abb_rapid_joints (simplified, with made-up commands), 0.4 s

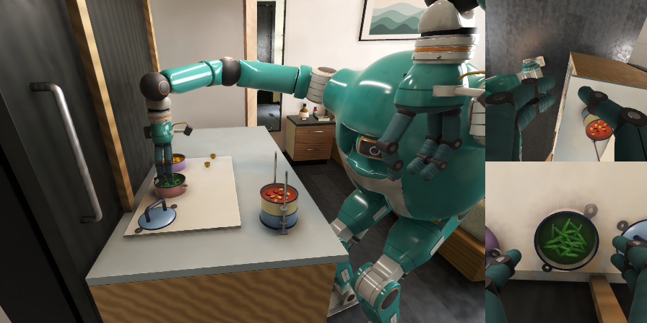R joints 124 66 -87 75 101 -85 -40, 636 -260 774, 0 -1 -100, 25 97 -1, 107, tips 0 -63 146, 12 61 147, -12 62 146. L joints 128 91 -54 136 -55 102 69, 337 218 916, 0 1 -100, 98 -20 0, 27, tips 0 23 146, 12 -21 147, -12 -21 147. Torso joints 274. Base. Camera 694 406 1077, -37 -83 -41, -91 42 -2
T_ROB_R: MoveAbsJ [123.8,65.8,-86.9,74.5,100.7,-85.5,-40.3], v10, fine, tool0;
T_ROB_R: g_MoveTo 107.3;
T_ROB_R: Set_thumb [0.0,-62.7,145.7];
T_ROB_R: Set_index [11.5,61.4,146.8];
T_ROB_R: Set_middle [-11.5,61.9,146.3];
T_ROB_L: MoveAbsJ [127.7,90.8,-53.7,136.2,-55.0,102.0,69.5], v10, fine, tool0;
T_ROB_L: g_MoveTo 26.8;
T_ROB_L: Set_thumb [0.0,22.9,145.8];
T_ROB_L: Set_index [11.5,-21.0,146.9];
T_ROB_L: Set_middle [-11.5,-21.0,146.9];
Set_torso [274.0];
Set_base [0.0,0.0,0.0];

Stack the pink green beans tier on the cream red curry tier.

T_ROB_R: MoveAbsJ [120.3,64.5,-88.7,74.2,99.7,-80.6,-40.3], v150, fine, tool0;
T_ROB_R: g_MoveTo 97.2;
T_ROB_R: Set_thumb [0.0,-57.8,146.2];
T_ROB_R: Set_index [11.5,57.9,147.3];
T_ROB_R: Set_middle [-11.5,57.4,146.8];
T_ROB_L: MoveAbsJ [127.2,90.8,-54.0,136.5,-55.4,101.7,69.4], v10, fine, tool0;
T_ROB_L: g_MoveTo 27.5;
T_ROB_L: Set_thumb [0.0,23.2,145.1];
T_ROB_L: Set_index [11.5,-21.3,147.0];
T_ROB_L: Set_middle [-11.5,-21.3,147.0];
Set_torso [276.8];
Set_base [0.0,-0.1,0.0];
